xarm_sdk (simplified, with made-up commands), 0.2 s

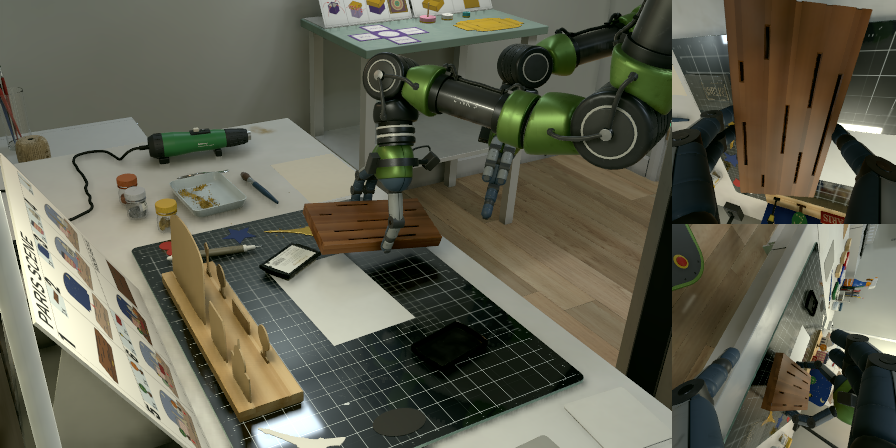R 245 -46 101, 28 79 -55, 6 55 83, 100, tips 0 -59 146, 12 58 147, -12 58 147. L 442 8 74, 22 -18 -96, -36 90 -25, 97, tips 0 58 145, 12 -56 147, -12 -56 147. Base. Camera 466 1067 634, 3 -88 -47, -100 -4 0
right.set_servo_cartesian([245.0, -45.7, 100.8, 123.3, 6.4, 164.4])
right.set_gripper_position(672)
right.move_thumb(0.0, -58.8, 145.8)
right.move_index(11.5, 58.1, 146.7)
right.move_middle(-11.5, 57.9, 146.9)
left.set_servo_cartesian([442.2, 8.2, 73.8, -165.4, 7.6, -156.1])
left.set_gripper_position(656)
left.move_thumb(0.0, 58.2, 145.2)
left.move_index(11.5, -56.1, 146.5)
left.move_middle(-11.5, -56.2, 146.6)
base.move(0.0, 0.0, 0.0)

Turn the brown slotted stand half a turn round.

right.set_servo_cartesian([244.9, -45.7, 100.8, 123.4, 6.5, 164.4])
right.set_gripper_position(676)
right.move_thumb(0.0, -59.1, 145.8)
right.move_index(11.5, 58.5, 146.5)
right.move_middle(-11.5, 58.3, 146.9)
left.set_servo_cartesian([438.5, 9.6, 73.9, -175.4, 4.6, -174.7])
left.set_gripper_position(556)
left.move_thumb(0.0, 24.1, 143.4)
left.move_index(11.5, -26.1, 145.5)
left.move_middle(-11.5, -27.2, 145.6)
base.move(0.1, -0.1, 0.0)
